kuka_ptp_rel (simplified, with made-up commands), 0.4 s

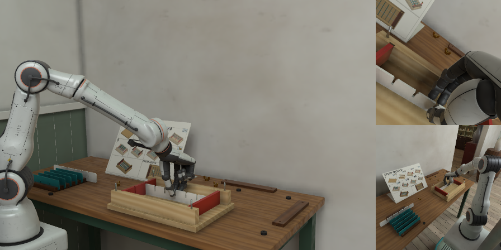R joints 47 9 114 40 44 -95, 524 -314 68, 7 1 -100, 100 -1 7, 14, tips 21 49 177, 34 85 179, 9 84 177, -14 58 90, -30 56 81. Torso joints 400. Base. Camera -674 -1200 558, 81 56 -16, 56 -83 -2

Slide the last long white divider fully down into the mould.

PTP_REL {A1 -2.79, A2 -6.43, A3 -0.58, A4 -7.86, A5 3.44, A6 9.74}
GRIP(12.1)
SET_thumb({thumb_x -0.1, thumb_y 1.3, thumb_z -0.1})
SET_index({index_x -0.1, index_y -1.1, index_z -1.0})
SET_ring({ring_x 0.1, ring_y -1.1, ring_z 3.5})
SET_little({little_x 0.4, little_y -1.0, little_z 2.7})
